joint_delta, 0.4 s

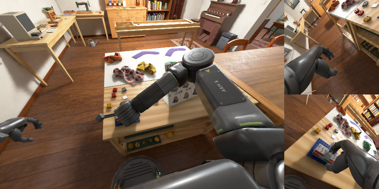R joints 98 14 -112 123 -132 86 -63, 374 6 97, 0 0 -100, 100 0 0, 44, tips 15 17 124, 23 76 125, 6 76 125, -10 40 66, -22 39 60. L joints 65 103 -77 124 71 -40 26, 360 431 131, 0 0 -100, -100 9 0, 42, tips 15 -18 124, 24 -75 125, 7 -75 126, -10 -41 66, -21 -39 60. Torso joints 279. Base. Head -13 46. Camera 94 -16 586, 64 -16 -75, -23 -97 1

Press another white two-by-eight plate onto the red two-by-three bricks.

R479499488478499475486501t500500500i500501501m500501500r500500500l500500500 L500499500497502500498500t500500500i500499500m500500500r500500500l500500500 B500500500
